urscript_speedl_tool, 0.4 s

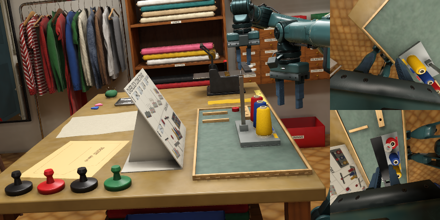R 266 220 1452, 0 100 0, 100 0 -10, 21. L 344 300 1170, 0 100 -1, -51 1 86, 60. Base. Camera 476, -2 24 97, 100 10 0

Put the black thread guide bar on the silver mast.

speedl(in_tool([-0.020, -0.033, 0.035, 0.00, 0.01, 0.00]), a=5) # right
rq_move(255) # right
speedl(in_tool([0.000, 0.000, 0.000, 0.00, 0.00, 0.00]), a=5) # left
rq_move(116) # left
set_base([0.000, 0.000, 0.000])
